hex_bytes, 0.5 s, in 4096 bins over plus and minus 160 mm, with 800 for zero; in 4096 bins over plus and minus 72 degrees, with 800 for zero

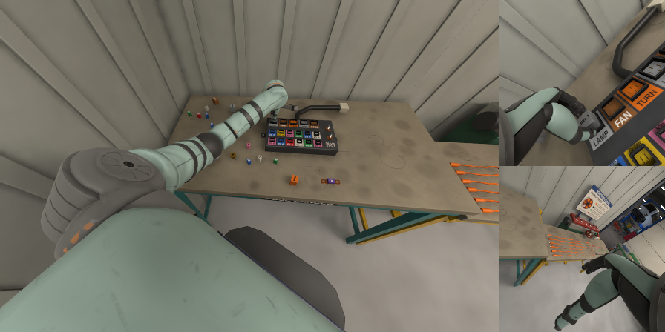R 583 199 -62, 0 100 0, 87 0 50, 81, tips 13 -10 103, 18 89 104, 3 90 105. L 98 510 603, 1 100 1, -7 1 -100, 22, tips 13 -21 105, 18 -55 106, 4 -55 105. Base. Camera 575, -2 83 55, 100 3 0

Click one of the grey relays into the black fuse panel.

8008008008008008000008008008008008008008008008008008008008008008006C17FA8A77F880474B7F77FF758803800800800
